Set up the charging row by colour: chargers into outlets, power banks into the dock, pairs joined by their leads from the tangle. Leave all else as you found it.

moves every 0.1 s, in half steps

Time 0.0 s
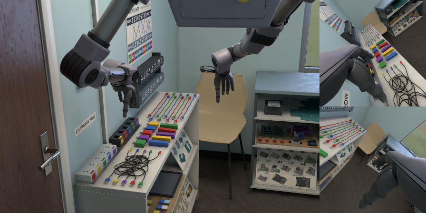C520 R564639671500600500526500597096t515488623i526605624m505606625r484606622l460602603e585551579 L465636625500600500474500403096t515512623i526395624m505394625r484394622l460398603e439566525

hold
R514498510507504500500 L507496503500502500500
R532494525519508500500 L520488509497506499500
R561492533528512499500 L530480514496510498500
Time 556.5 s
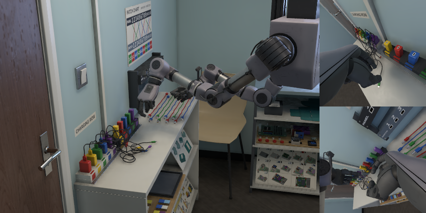C520 R521650713457503410418541540009t516529609i522563610m505543574r489540566l473538560e625651695 L480658677501599514560488579023t521472625i522434625m505434625r489467567l474468561e560630646

B466547431
B470542438
B473537446
B477531455
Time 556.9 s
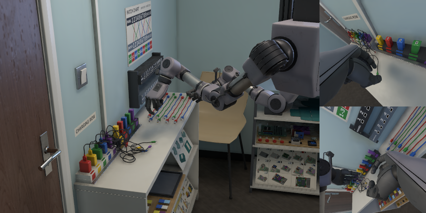C520 R536650712443503418426541553009t516529609i522563610m505543574r489540566l473538560e636651673 L489658682503599514573488568023t521472625i522434625m505434625r489467567l474468561e563630638

B483522467
B489514479
hold
hold
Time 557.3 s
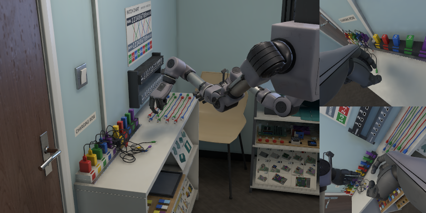C520 R543650709436503423431541560009t516529609i522563610m505543574r489540566l473538560e639651665 L494658684504599513578488561023t521472625i522434625m505434625r489467567l474468561e564630635

hold
hold
hold
hold
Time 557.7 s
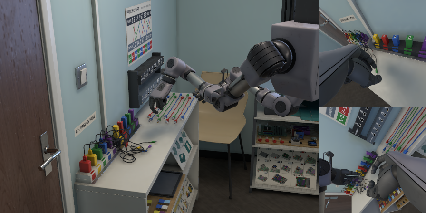C520 R543650710436503423431541559009t516529609i522563610m505543574r489540566l473538560e639651665 L494658684504599514578488561023t521472625i522434625m505434625r489467567l474468561e564630635

hold
R506500501507500500500 L496504500494510501500
R512502500512498500500 L491508496489520502500
R516504499516498499500 L488512496484526501500
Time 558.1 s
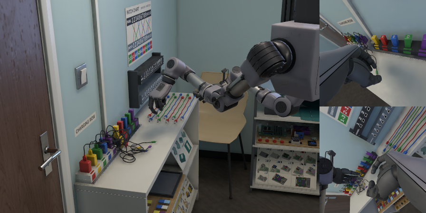C520 R544650710436506423430538561009t516529609i522563610m505543574r489540566l473538560e640651665 L493659684505599509582491556023t521472625i522434625m505434625r489467567l474468561e564630634

R517506501519498500500 L487514494481530503500
R520504502523496500500 L485512495479532504500
R523504502523496500500 L487514494479532501500
R523504502525496498500 L484512493478532502500
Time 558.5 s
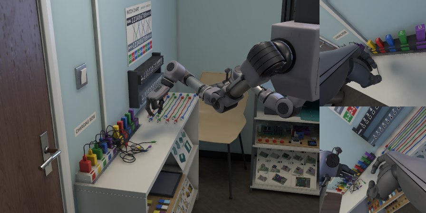C520 R549651710438519424429529565009t516529609i522563610m505543574r489540566l473538560e642652664 L490662682504600493593499537023t521472625i522434625m505434625r489467567l474468561e563631634

R522506501525496498500 L486514492477532500500
R522504501523496500500 L486512492477532500500
R523504502523496500500 L487512494479532501500
R523504502525496498500 L487512494478532502500
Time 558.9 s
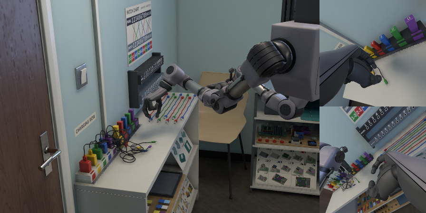C520 R553653710440532427428517567009t516529609i522563610m505543574r489540566l473538560e645653663 L487664680500597476599504514023t521472625i522434625m505434625r489467567l474468561e563632633

R523504502524496497500 L487514491477532500500
R523504502522496498500 L487514491477532500500
R524504504522496498500 L486514492478532499500
R524504501524494497500 L486512492478530499500
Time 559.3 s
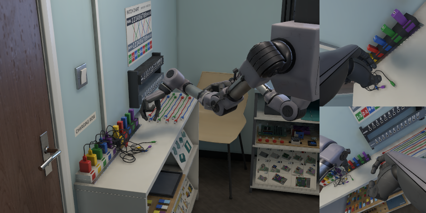C520 R558654711443546432426507567009t516529609i522563610m505543574r489540566l473538560e647655662 L484667678492592461599504489023t521472625i522434625m505434625r489467567l474468561e562633631

R524502501524494497500 L486512492477530500500
R523502502522494498500 L487512491477532500500
R524502504522496498500 L487514491478532499500
R525502503524496497500 L486514490477532500500
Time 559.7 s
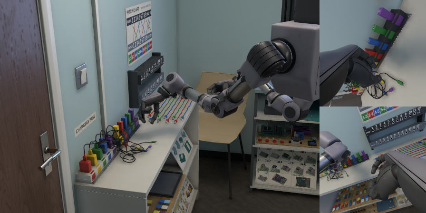C520 R563655712446557438424498565009t516529609i522563610m505543574r489540566l473538560e650656661 L481669676483585450595500469023t521472625i522434625m505434625r489467567l474468561e562635629

R524502501524494497500 L486514490477530500500
R525502503524494497500 L487514491476532499500
R525502503523494495500 L487514491478532499500
R525502503523494495500 L487514491478532499500
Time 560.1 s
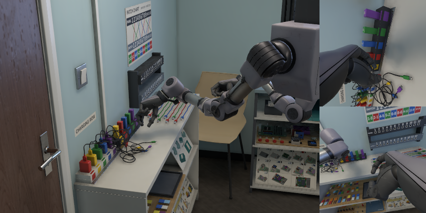C520 R569656713450570448421488560009t516529609i522563610m505543574r489540566l473538560e652657659 L477672673469574441584492446023t521472625i522434625m505434625r489467567l474468561e563638626

R525500503523494495500 L486512490477532500500
R525500503523494495500 L486512490478532502500
R527500502523494495500 L486514490478532502500
R527500502523494495500 L486514490478532502500
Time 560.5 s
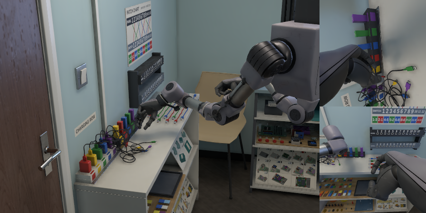C520 R575657714455579459418481554009t516529609i522563610m505543574r489540566l473538560e655658658 L474674671454564438569482430023t521472625i522434625m505434625r489467567l474468561e563641623

R527498505523494495500 L485514488478532502500
R527498505522494493500 L484514489477530505500
R527498502522494493500 L480518487477530505500
R525498503522494493500 L475524483477530505500
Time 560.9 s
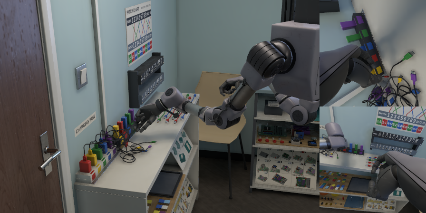C520 R581656715459587471415476547009t516529609i522563610m505543574r489540566l473538560e657658657 L470677669439552440553471420023t521472625i522434625m505434625r489467567l474468561e563644619

R523498502520494494500 L469528477477528505500
R520498502516496495500 L464536473485520502500
R515498502512496497500 L463538471
R508498502 L475526478
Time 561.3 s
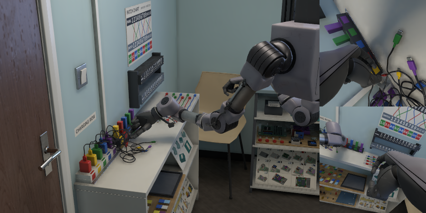C520 R585656716463591481413473541009t516529609i522563610m505543574r489540566l473538560e659659656 L462684663430544444542462417023t521472625i522434625m505434625r489467567l474468561e560646614

R503500501502498499500
L501502502500500500500
hold
hold
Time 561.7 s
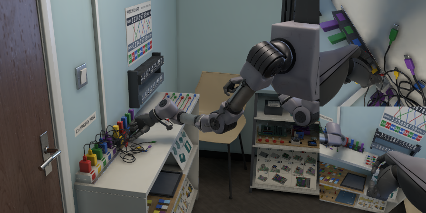C520 R586656716464591481412474540009t516529609i522563610m505543574r489540566l473538560e660659656 L461685663430544444542463417023t521472625i522434625m505434625r489467567l474468561e559646613

hold
hold
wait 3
L497502492503510501500
L495506484504522502500
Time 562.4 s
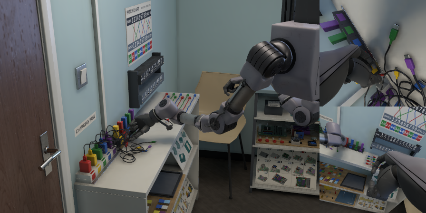C520 R586656716464591481412474540009t516529609i522563610m505543574r489540566l473538560e660659656 L461685663428545446540463416023t521472625i522434625m505434625r489467567l474468561e559647612

L493510478504526502500
L492510479504526502500
L484510486
L481512488503506501500
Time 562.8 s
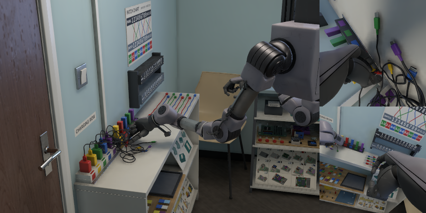C520 R586656716464591481412474540009t516529609i522563610m505543574r489540566l473538560e660659656 L459687659420545460526466410023t521472625i522434625m505434625r489467567l474468561e560651603

L481508493
L487508494500500500500
L493504497
hold
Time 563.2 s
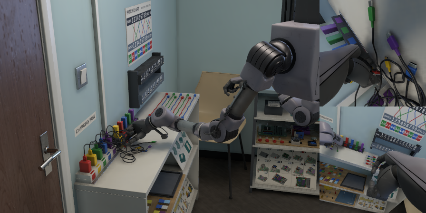C520 R586656716464591481412474540009t516529609i522563610m505543574r489540566l473538560e660659656 L456689658420545460526466409022t521472625i522435625m505434625r489467567l474468561e558651602

Li500499501
Li500498501
Lt500493500i500499501
Lt500486498i499509500
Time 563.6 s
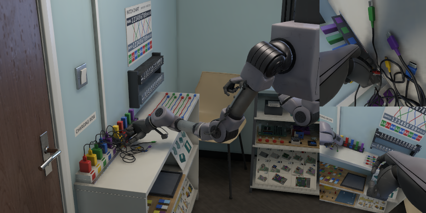C520 R586656716464591481412474540009t516529609i522563610m505543574r489540566l473538560e660659656 L456689658420545460526466409021t521470625i522435625m505434625r489467567l474468561e558651602

Li498523490
Lt500492499
Lt501491499
Lt502484496i499511494
